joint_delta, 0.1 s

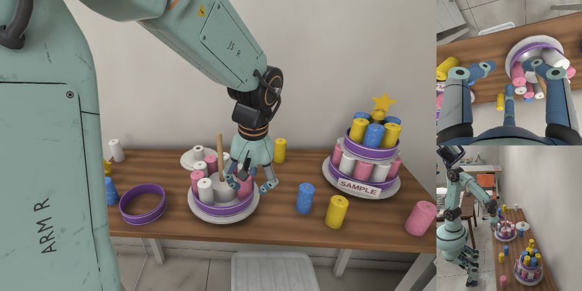R joints 29 2 120 12 45 -85, 346 -174 170, 11 2 -99, 66 75 9, 52, tips 0 -34 146, 29 17 146, -29 17 146. Torso joints 251. Base. Camera -82 -164 559, 83 12 -55, 10 -99 -7

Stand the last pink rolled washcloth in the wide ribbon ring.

R562535465495500436501t500500500i501501500m500500500 B500500500
